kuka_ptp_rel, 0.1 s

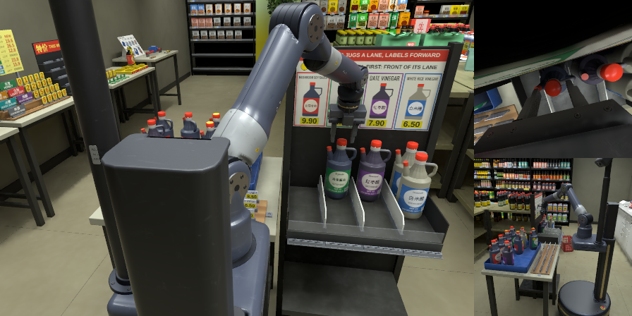R joints 36 48 64 8 59 -39, 556 -322 228, 21 -1 -98, -1 -100 1, 53. Torso joints 575. Base. Camera -478 -140 642, 89 16 -44, 16 -99 -2

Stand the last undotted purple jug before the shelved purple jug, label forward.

PTP_REL {A1 -1.04, A2 -2.69, A3 2.71, A4 -0.10, A5 0.80, A6 -2.37}
